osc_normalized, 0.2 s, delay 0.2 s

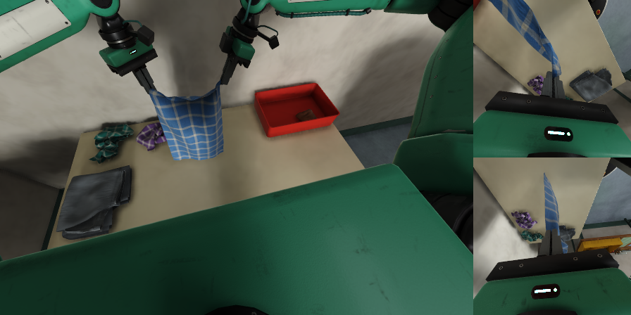R 581 -95 482, -3 43 -90, -100 -8 0, 2. L 584 130 483, -9 -6 -99, -64 77 1, 2. Base. Head -14 60. Camera 121 -17 799, 48 -12 -87, -25 -97 0

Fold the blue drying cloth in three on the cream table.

[0.000, 0.000, 0.000, 0.000, 0.000, 0.000, 1.00, 0.000, 0.000, 0.000, 0.000, 0.000, 0.000, 0.92, 0.000, 0.000, 0.000, 0.000, 0.000]
